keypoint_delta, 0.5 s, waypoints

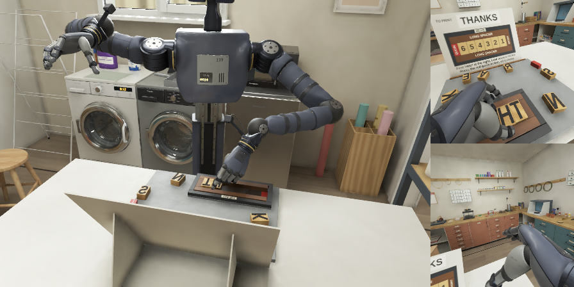R -382 195 843, 26 64 -72, -76 -33 -56, 96, tips 15 -12 123, 21 106 124, 4 106 125, -13 107 122, -28 104 102. L 23 569 863, -50 86 12, 25 1 97, 44, tips 14 -6 124, 15 -86 126, 7 -43 68, -10 -41 59, -22 -40 54. Base. Camera 627, 1 45 89, 100 -3 0

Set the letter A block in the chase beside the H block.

R500500500 L465479469572531475554521472t501500500i500499500m500500506r500500506l500501505 B500500500
